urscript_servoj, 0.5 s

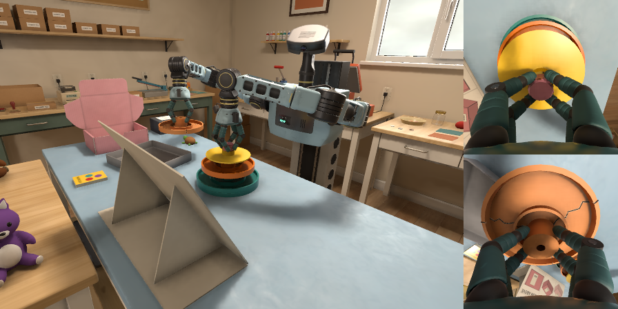R joints 129 63 -112 94 -68 92 68, 491 -310 167, 11 15 -98, -79 61 0, 31, tips 18 -23 130, 19 25 131, -19 24 131, -19 -25 131. L joints 103 10 -85 70 -81 102 -128, 506 5 137, 0 0 -100, -99 17 0, 10, tips 21 13 130, 19 -14 129, -19 -12 130, -19 13 129. Torso joints 540. Base. Camera 1081 627 438, -64 -67 -37, -73 68 2
servoj([2.2506, 1.0957, -1.9520, 1.6462, -1.1818, 1.5992, 1.1902]) # right
rq_move(184) # right
set_thumb([0.018, -0.023, 0.130]) # right
set_index([0.019, 0.025, 0.131]) # right
set_middle([-0.019, 0.024, 0.131]) # right
set_ring([-0.019, -0.025, 0.131]) # right
servoj([1.8028, 0.1663, -1.4762, 1.2157, -1.4068, 1.7719, -2.2349]) # left
rq_move(231) # left
set_thumb([0.021, 0.013, 0.130]) # left
set_index([0.019, -0.014, 0.129]) # left
set_middle([-0.019, -0.012, 0.130]) # left
set_ring([-0.019, 0.013, 0.129]) # left
set_torso([0.540])
set_base([0.000, 0.000, 0.0000])

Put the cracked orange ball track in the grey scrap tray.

servoj([2.0493, 0.7823, -2.0037, 1.1085, -1.1571, 1.4674, 1.1467]) # right
rq_move(217) # right
set_thumb([0.018, -0.009, 0.126]) # right
set_index([0.020, 0.001, 0.122]) # right
set_middle([-0.018, 0.001, 0.123]) # right
set_ring([-0.018, 0.001, 0.121]) # right
servoj([1.8620, 0.1522, -1.4432, 1.1664, -1.3734, 1.8375, -2.2439]) # left
rq_move(149) # left
set_thumb([0.018, 0.031, 0.131]) # left
set_index([0.019, -0.031, 0.131]) # left
set_middle([-0.019, -0.031, 0.131]) # left
set_ring([-0.019, 0.032, 0.131]) # left
set_base([0.000, 0.000, 0.0001])
